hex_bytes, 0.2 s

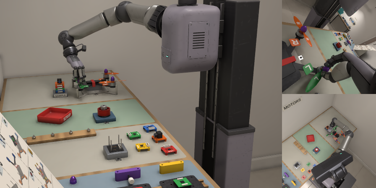R -272 448 1571, 0 100 0, 53 0 -85, 15, tips 13 26 104, 20 53 105, 5 53 105, -8 34 54. Base. Camera 523, 0 31 95, 100 1 0

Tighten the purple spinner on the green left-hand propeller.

7F67FD7F27FC7FF88DD2B8017D980B8008008008007F3808800800800800800800
